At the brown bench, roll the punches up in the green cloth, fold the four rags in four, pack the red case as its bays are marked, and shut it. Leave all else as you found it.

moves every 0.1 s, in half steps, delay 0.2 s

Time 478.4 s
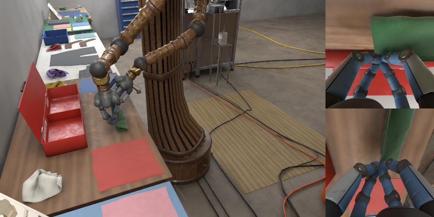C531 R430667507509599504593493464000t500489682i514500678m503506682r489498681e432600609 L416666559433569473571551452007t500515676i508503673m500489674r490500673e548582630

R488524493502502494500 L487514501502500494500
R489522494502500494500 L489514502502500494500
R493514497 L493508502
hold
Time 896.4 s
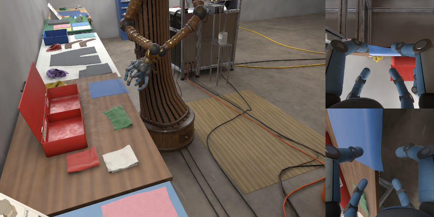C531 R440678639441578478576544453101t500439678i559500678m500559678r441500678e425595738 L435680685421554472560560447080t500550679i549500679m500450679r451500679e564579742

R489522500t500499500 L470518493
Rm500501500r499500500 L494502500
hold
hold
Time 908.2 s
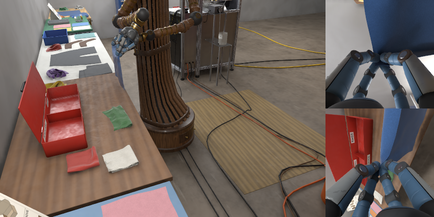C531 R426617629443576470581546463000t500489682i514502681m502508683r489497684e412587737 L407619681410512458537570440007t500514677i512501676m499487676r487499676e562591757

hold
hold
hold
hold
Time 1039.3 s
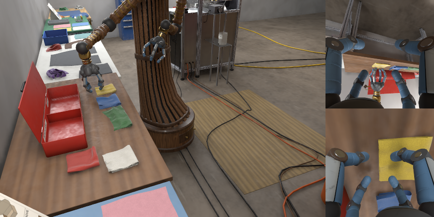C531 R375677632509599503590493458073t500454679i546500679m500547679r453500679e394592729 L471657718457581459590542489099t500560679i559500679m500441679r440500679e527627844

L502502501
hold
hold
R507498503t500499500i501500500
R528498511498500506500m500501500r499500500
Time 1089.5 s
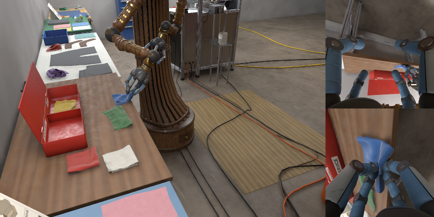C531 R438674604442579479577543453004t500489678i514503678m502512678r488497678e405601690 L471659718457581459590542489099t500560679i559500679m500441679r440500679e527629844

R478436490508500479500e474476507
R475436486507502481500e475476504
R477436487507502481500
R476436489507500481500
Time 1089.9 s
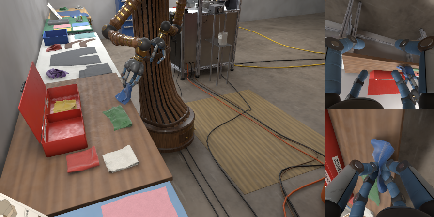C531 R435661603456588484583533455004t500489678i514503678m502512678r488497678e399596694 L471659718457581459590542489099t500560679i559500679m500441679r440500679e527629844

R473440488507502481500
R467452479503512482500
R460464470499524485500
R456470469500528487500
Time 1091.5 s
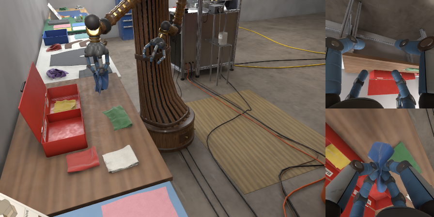C531 R401628579498600499546500411004t500489678i514503678m502512678r488497678e394584680 L471659718457581459590542489099t500560679i559500679m500441679r440500679e527629845

R453492461490528492500
R453498461489528494500
R453498459489530494500
R453498459489530494500
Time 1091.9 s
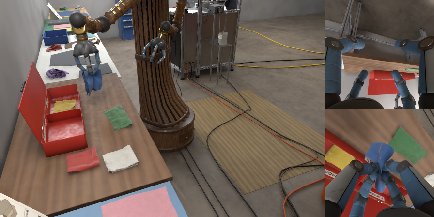C531 R391625570506600496525494403004t500489678i514503678m502512678r488497678e394580674 L471659718457581459590542489099t500560679i559500679m500441679r440500679e527629845

R453498459489528494500
R453498459489528494500
R453498459489530494500
R455500460489530494500
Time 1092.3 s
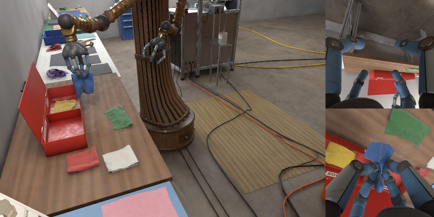C531 R381625561510599488503487401004t500488678i514503678m502512678r488497678e394576670 L471659718457581459590542489099t500560679i559500679m500441679r440500679e527629845

R453498459489530494500e511486470
R453498459489530494500
R453500459489530494500
R453498459489530496500
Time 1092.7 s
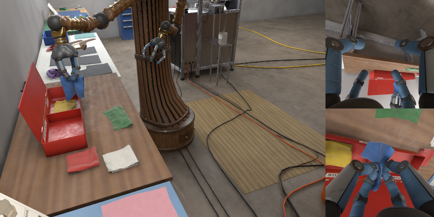C531 R370625551513597479480482404004t500488678i514503678m502512678r488497678e396572664 L471659718457581459590542489099t500560679i559500679m500441679r440500679e527629845

R457500460489528496500
R469512474489518496500
R484526486486506497500
R488532491485500499500
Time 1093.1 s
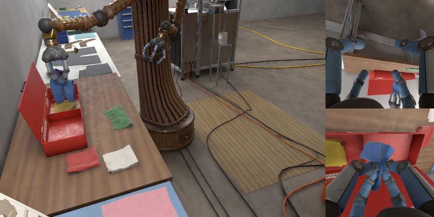C531 R360625542513594469458477412004t500488678i514503678m502512678r488497678e397566657 L471659718457581459590542489099t500560679i559500679m500441679r440500679e527629845

R489532494488500498500
R489532494488500498500e503500497
R492532493488500498500e501498496
R494518498
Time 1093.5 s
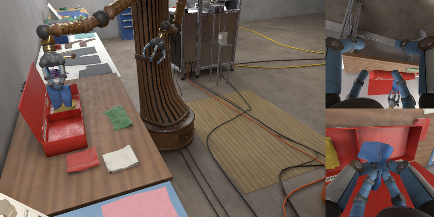C531 R357632538515591461455471415004t500488678i514503678m502512678r488497678e398568657 L471659718457581459590542489099t500560679i559500679m500441679r440500679e527629845

hold
hold
hold
R504498501
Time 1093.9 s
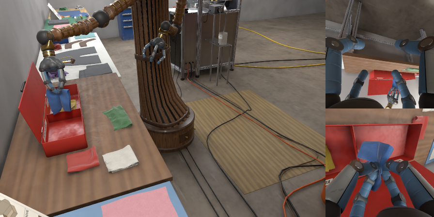C531 R355636537516589456455467417004t500488678i514503678m502512678r488497678e398568657 L471659718457581459590542489099t500560679i559500679m500441679r440500679e527629845

R504498501498500499500
hold
hold
hold
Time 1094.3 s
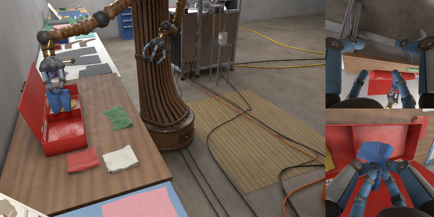C531 R355636537516588456455467417004t500488678i514503678m502512678r488497678e398568657 L471659718457581459590542489099t500560679i559500679m500441679r440500679e527629845

hold
hold
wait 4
R507508486491500496500
R514518469483500494500
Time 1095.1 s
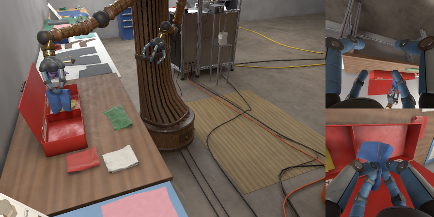C531 R355636537516588456455467417004t500488678i514503678m502512678r488497678e398569657 L471659718457581459590542489099t500560679i559500679m500441679r440500679e527629845

R518524462479500492500e518498481
R518524464479502494500e515500482
R510534480484502496500e516498480
R505544498490500498500e516494474
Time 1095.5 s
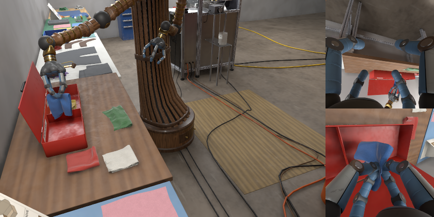C531 R358641529520581446453459422004t500488678i514503678m502512678r488497678e400569655 L471659718457581459590542489099t500560679i559500679m500441679r440500679e527629845

R502548505494500498500e521484465
R502544507496500499500e525478460
R493528523e502506505
R488512543e479534552
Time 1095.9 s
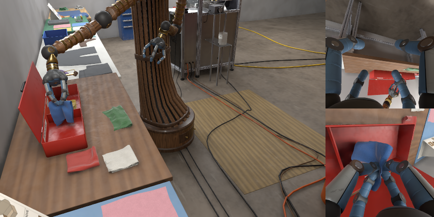C531 R358650527522577440452455424004t500488678i514503678m502512678r488497678e404568651 L471659718457581459590542489099t500560679i559500679m500441679r440500679e527629845

R483506558e473542571
R483502562498500499500e476536564
R483506562
R482508559
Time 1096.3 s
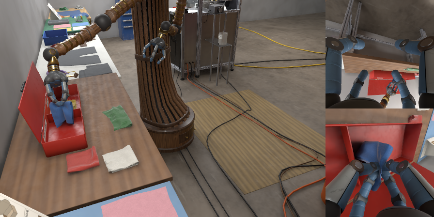C531 R355654536522577440452455425004t500488678i514503678m502512678r488497678e400574659 L471659718457581459590542489099t500560679i559500679m500441679r440500679e527629845

R485510552
R488508544502500501500
R490506539
R490506537502500501500
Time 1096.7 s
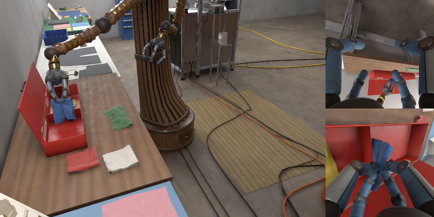C531 R351656548522577440452455425004t500488678i514503678m502512678r488497678e396581672 L471659718457581459590542489099t500560679i559500679m500441679r440500679e527629845

R490508537504500501500
R490508537
R494504528
hold
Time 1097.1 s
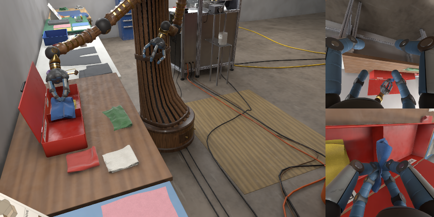C531 R348659556521578441452456424004t500488678i514503678m502512678r488497678e395584679 L471659718457581459590542489099t500560679i559500679m500441679r440500679e527629845

R504498501502498501500
hold
hold
hold
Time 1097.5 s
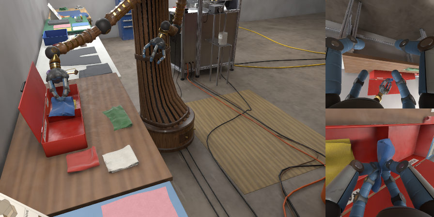C531 R347659558521579442453456423004t500488678i514503678m502512678r488497678e394584682 L471659718457581459590542489099t500560679i559500679m500441679r440500679e527629845

hold
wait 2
R499508519502502501500
R496520535504502501500
R493524540504500501500
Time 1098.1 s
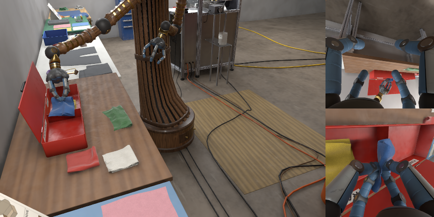C531 R347660558521579442453456423004t500488678i514503678m502512678r488497678e394584681 L471659718457581459590542489099t500560679i559500679m500441679r440500679e527629845

R493522540504500501500
R494520534506500502500
R494518528506500502500
R495516524506498502500
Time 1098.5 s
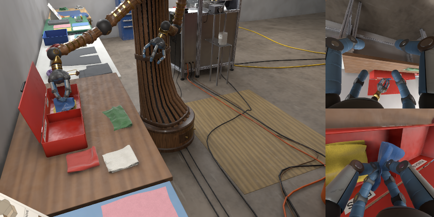C531 R345665567520581445453459422004t500488678i514503678m502512678r488497678e394587687 L471659718457581459590542489099t500560679i559500679m500441679r440500679e527629845

R495516524507500503500
R496514518507500503500
R499512515507500503500
R500512511507500503500
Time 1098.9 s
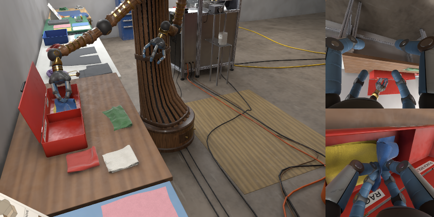C531 R344670572519584449454461420004t500488678i514503678m502512678r488497678e394588689 L471659718457581459590542489099t500560679i559500679m500441679r440500679e527629845

R498512510507500503500
R500506506
hold
hold
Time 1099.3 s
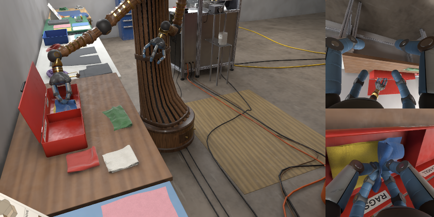C531 R343673574517587453454465418004t500488678i514503678m502512678r488497678e393587687 L471659718457581459590542489099t500560679i559500679m500441679r440500679e527629845

hold
hold
R504496500
R506496500
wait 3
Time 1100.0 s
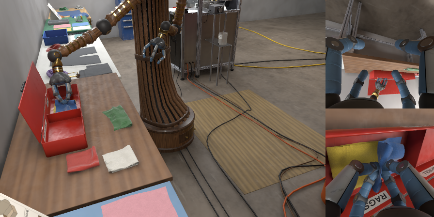C531 R343673574517587453454465418004t500488678i514503678m502512678r488497678e393587687 L471659718457581459590542489099t500560679i559500679m500441679r440500679e527629845

hold
R501498503504500501500t500508495i486497492m498485492r512503493
R500498504507500503500t500507496i488497493m498487493r510503494
R500496504509500504500t500504497i491497495m498491495r507503496
R502496505511500504500t500500499i498497498m498499498r501503499
R502498505511500504500t500493501i505497500m498507500r493503501
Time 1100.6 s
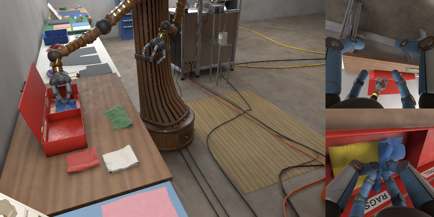C531 R343673575516588456455467417004t500488678i514503678m502512679r488497678e393586687 L471659718457581459590542489099t500560679i559500679m500441679r440500679e527629845

R502498505511500504500t500496501i503497500m499505500r496504501
R500498506511500504500t500491501i509498501m499510501r490503501
R500496506511500506500t500497501i504499501m500504501r496501501
R502498505509500504500t500493500i507500500m500508500r492500500
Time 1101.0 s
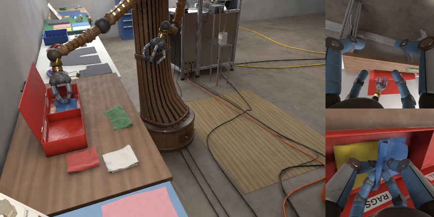C531 R342673576514592463455472415014t500483679i517500678m500516678r483499678e392584684 L471659718457581459590542489099t500560679i559500679m500441679r440500679e527629845

R502498505509500504500t500498500i502500500m500502500r498500500
R502498505511500504500t500493499i507500500m500507500r493500500
R502496505511500504500t500498500i502500500m500502500r498500500
R500496504509500504500t500493500i507500500m500507500r493500500
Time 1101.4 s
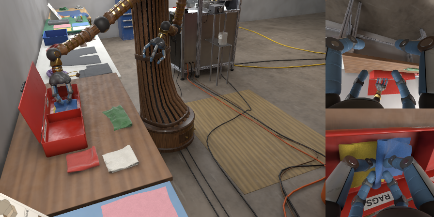C531 R342673577511595470456477413028t500476679i523500679m500524679r477500679e392581682 L471659718457581459590542489099t500560679i559500679m500441679r440500679e527629845

R502496505509500504500t500498500i503500500m500503500r497500500
R502496505509500504500t500493500i508500500m500508500r492500500
R500496504509500504500t500498500i503500500m500503500r497500500
R500496504509500504500t500493500i507500500m500507500r493500500
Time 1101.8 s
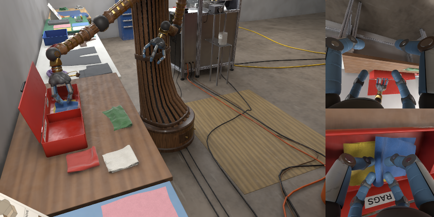C531 R342673578509597477457483411039t500470679i529500679m500529679r471500679e392579679 L471659718457581459590542489099t500560679i559500679m500441679r440500679e527629845

R502496505509500504500t500498500i503500500m500503500r497500500
R502496505509500504500t500493500i507500500m500507500r493500500
R502492505509500505500t500498500i503500500m500503500r497500500
R502478505507500505500t500494500i506500500m500506500r494500500
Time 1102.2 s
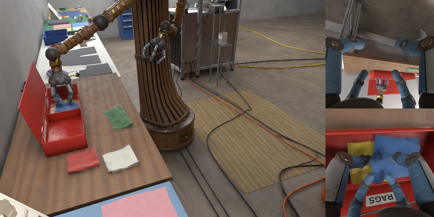C531 R341673579506599484457488410051t500465679i535500679m500535679r465500679e392577676 L471659718457581459590542489099t500560679i559500679m500441679r440500679e527629845

R503460503504500501500t500498500i503500500m500503500r497500500e497492497
R501452503502500501500t500496500i504500500m500504500r496500500
R503452503
R501440503504500501500t500497500i503500500m500503500r497500500
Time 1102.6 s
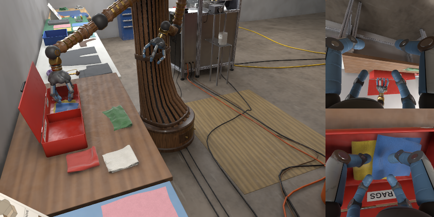C531 R341669580504599489457491410061t500459679i540500679m500540679r460500679e391575675 L471659718457581459590542489099t500560679i559500679m500441679r440500679e527629845

R501428503t500498500i503500500r497500500e493490502
R501424503503500499500t500498500m500502500e494490500
R503430503503500499500e495490496
R504454501e499490491
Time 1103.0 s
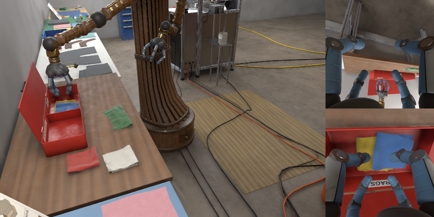C531 R341656580503600490457492410067t500456679i543500679m500543679r456500679e388573678 L471659718457581459590542489099t500560679i559500679m500441679r440500679e527629845

hold
hold
hold
hold
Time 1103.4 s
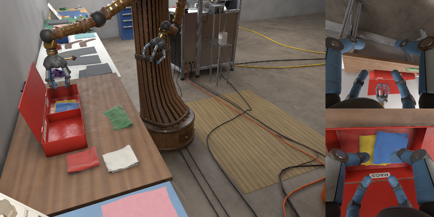C531 R341646581503600491457494410070t500455679i545500679m500544679r455500679e387572679 L471659718457581459590542489099t500560679i559500679m500441679r440500679e527629845

hold
R521496506501484503500
R540496508501468503500m500501500
R548498507501462503500
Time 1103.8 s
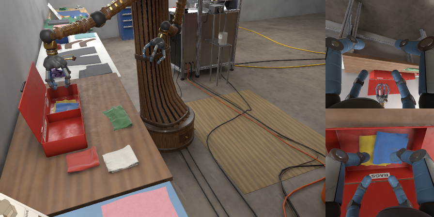C531 R341647581503600492459494409070t500455679i545500679m500544679r455500679e387572679 L471659718457581459590542489099t500560679i559500679m500441679r440500679e527629845

R548498509501460503500e507522509
R548498509502460501500e515530506
R546498509502462501500t500499500i501500500r499500500e513524505
R546498509502462501500
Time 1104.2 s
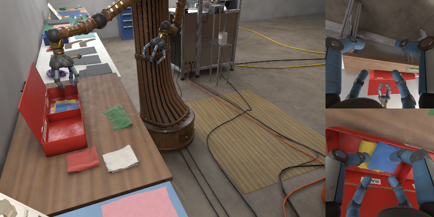C531 R351646582503600493487494401070t500455679i545500679m500545679r455500679e388576683 L471659718457581459590542489099t500560679i559500679m500441679r440500679e527629845

R546496509501462503500
R547498507501462503500
R547498507502462501500i501500500m500501500
R546498509502464501500
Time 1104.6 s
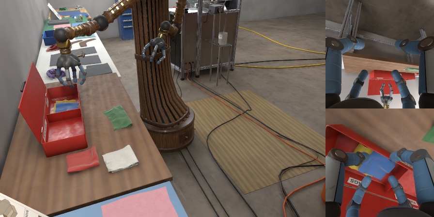C531 R360646584503600495516495401071t500454679i546500679m500545679r454500679e389580687 L471659718457581459590542489099t500560679i559500679m500441679r440500679e527629845

R546496509502462501500
R548496509502462501500
R546496509501462503500t500499500r499500500
R546498509501462503500
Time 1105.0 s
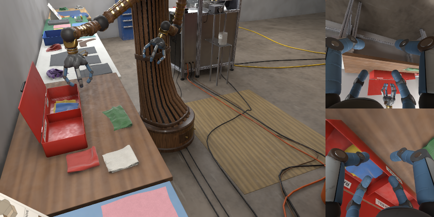C531 R370646585502600497544496410072t500454679i546500679m500546679r454500679e389581690 L471659718457581459590542489099t500560679i559500679m500441679r440500679e527629845

R546498509502462501500
R546498509502462501500
R546498509502462501500t500499500i501500500m500501500r499500500e502504501
R547496507502464501500
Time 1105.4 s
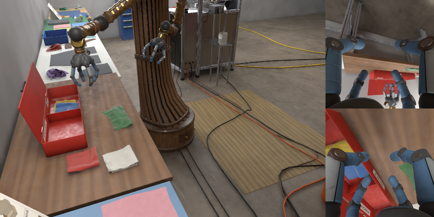C531 R380646587501600499568498427073t500453679i546500679m500546679r454500679e388581692 L471659718457581459590542489099t500560679i559500679m500441679r440500679e527629845

R544498508501466503500
R528498506501478503500
hold
R502498501501500498500
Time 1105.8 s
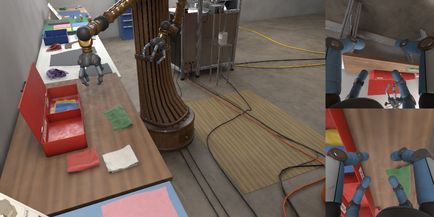C531 R388646588500600500584500445075t500453679i547500679m500547679r453500679e388582693 L471659718457581459590542489099t500560679i559500679m500441679r440500679e527629844

hold
hold
B503497501
B508492501
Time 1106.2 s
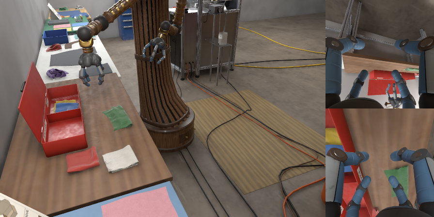C531 R389646589500600500585500448075t500453679i547500679m500547679r453500679e388581693 L471659718457581459590542489099t500560679i559500679m500441679r440500679e527629844

B515486502
B521480503
B527474505
B532470506
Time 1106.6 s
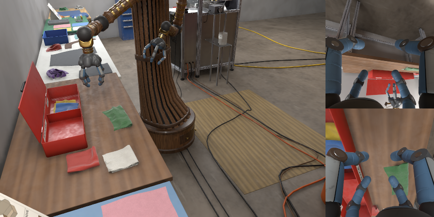C531 R391646583500600500586500448075t500453679i547500679m500547679r453500679e389581688 L473659713458581459590542489099t500560679i559500679m500441679r440500679e528629840

B536466506
B540462506
B544459507
B547456508
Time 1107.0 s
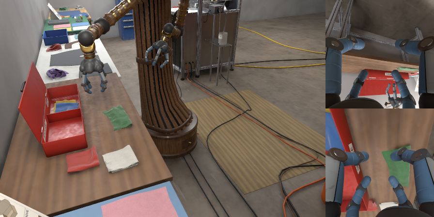C531 R399646561500600500586500450075t500453679i547500679m500547679r453500679e395581668 L478659692458581458590542491099t500560679i559500679m500441679r440500679e531629822

B549454509
B550453509
B551452509
B551452508
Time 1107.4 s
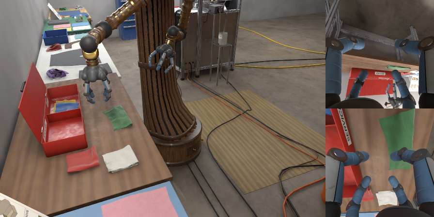C531 R411646531500600500588500452075t500453679i547500679m500547679r453500679e404581639 L487659664459581457591542493099t500560679i559500679m500441679r440500679e536629796

B550453508
B548454508
B546456508
B543459508
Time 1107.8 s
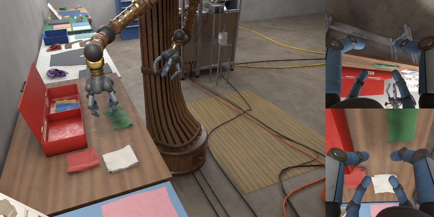C531 R425646499500600500589500454075t500453679i547500679m500547679r453500679e415581607 L497659634460581456591542495099t500560679i559500679m500441679r440500679e543629768

B540463507
B535467506
B530472505
B525477504
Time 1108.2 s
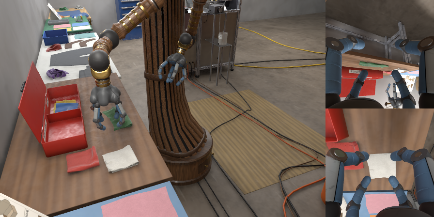C531 R437646473500600501590500456075t500453679i547500679m500547679r453500679e424581579 L506659609461581456591542497099t500560679i559500679m500441679r440500679e549629743

B520482503
B513487502
B507492502
hold
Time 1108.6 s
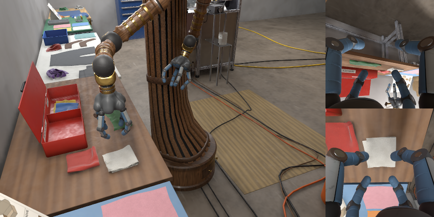C531 R444646459500600501590500457075t500453679i547500679m500547679r453500679e431581563 L512659596462581455591542498099t500560679i559500679m500441679r440500679e553629729

hold
hold
hold
hold
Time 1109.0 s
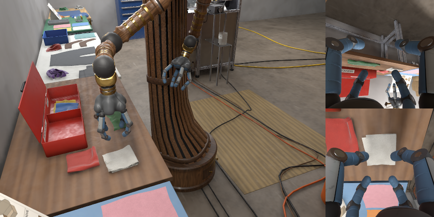C531 R444646457500600500590500457075t500453679i547500679m500547679r453500679e432581560 L512659595462581455591542498099t500560679i559500679m500441679r440500679e553629726

hold
hold
hold
hold
